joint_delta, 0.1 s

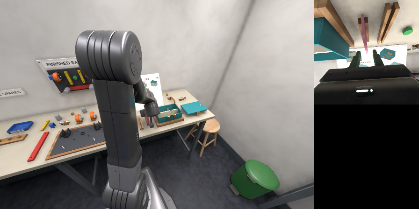R joints 39 23 107 66 22 -86, 454 -257 82, 70 -12 -71, 18 98 0, 36. Torso joints 408. Base. Camera -94 -43 613, 69 -38 -61, -48 -87 0

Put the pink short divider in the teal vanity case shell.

R495528486534491467500 B500500500
